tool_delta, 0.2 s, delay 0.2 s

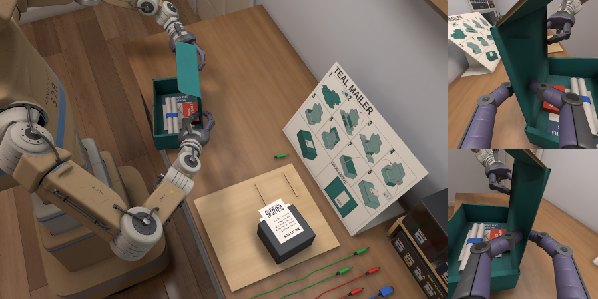R -81 1024 802, 14 24 96, 98 -14 -11, 0, tips 0 -7 143, 0 8 144. L -97 1021 991, 48 26 -84, -88 14 -46, 1, tips 0 14 142, 0 -4 143. Base. Camera 1910, -1 84 55, 100 1 0

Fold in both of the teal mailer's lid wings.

R494529500513502497500t500519489i500470482 L503499513514498496499t500476487i500534474 B500500500
